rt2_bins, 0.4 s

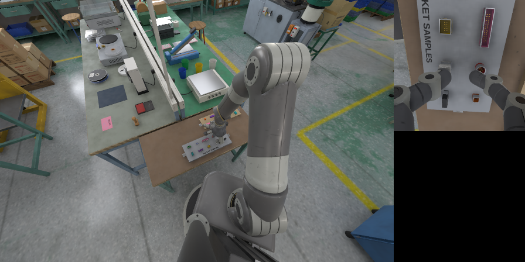R 439 197 66, -1 -1 -100, 70 72 -2, 24, tips 0 -23 174, 30 124 157, 0 24 178, -30 125 157. Base. Head 20 60. Camera 0 178 885, 47 17 -87, 34 -94 0

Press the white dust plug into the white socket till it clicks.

0 128 128 130 128 128 128 206 128 126 130 128 128 128 128 128 128 128 128 128 128 128 128 128 128
